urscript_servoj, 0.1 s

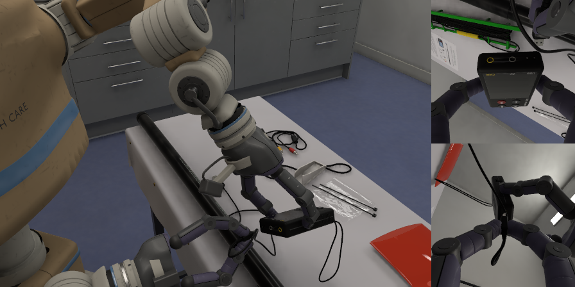R joints 6 3 -26 113 -18 -20 -18, 465 10 179, 73 68 6, -37 33 87, 0, tips 0 -8 145, 0 9 146. L joints 118 -3 -109 82 -72 -4 149, 525 59 195, 55 2 -84, -75 44 -49, 50, tips 0 41 145, 0 -26 145. Torso joints 469. Camera 564 -370 598, -28 79 -55, 95 32 -2
servoj([0.1079, 0.0485, -0.4477, 1.9730, -0.3145, -0.3488, -0.3096]) # right
rq_move(254) # right
set_thumb([0.000, -0.008, 0.145]) # right
set_index([0.000, 0.009, 0.146]) # right
servoj([2.0663, -0.0484, -1.8978, 1.4340, -1.2533, -0.0745, 2.6008]) # left
rq_move(153) # left
set_thumb([0.000, 0.041, 0.145]) # left
set_index([0.000, -0.026, 0.145]) # left
set_torso([0.469])

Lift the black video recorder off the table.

servoj([0.1285, 0.0583, -0.4512, 2.0210, -0.3605, -0.4511, -0.2287]) # right
rq_move(255) # right
set_thumb([0.000, 0.026, 0.120]) # right
set_index([0.000, -0.040, 0.102]) # right
servoj([2.0662, -0.0485, -1.8884, 1.4281, -1.2936, -0.0360, 2.6294]) # left
rq_move(182) # left
set_thumb([0.000, -0.003, 0.130]) # left
set_index([0.000, 0.027, 0.112]) # left
